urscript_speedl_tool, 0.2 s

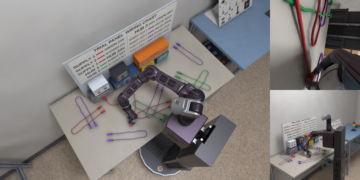R -39 1310 287, -22 67 -71, 95 -1 -30, 2, tips 12 29 104, 13 50 105, 6 37 56, -8 33 50, -17 33 45. Base. Camera 1322, -1 92 38, 100 1 0

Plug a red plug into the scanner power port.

speedl(in_tool([-0.028, -0.002, -0.025, 0.00, 0.00, 0.00]), a=5)
rq_move(254)
set_thumb([0.000, 0.000, 0.000])
set_index([0.000, 0.000, 0.000])
set_middle([0.000, 0.000, -0.007])
set_ring([-0.002, 0.000, -0.005])
set_little([-0.001, 0.003, -0.005])
set_base([0.000, 0.000, 0.00])
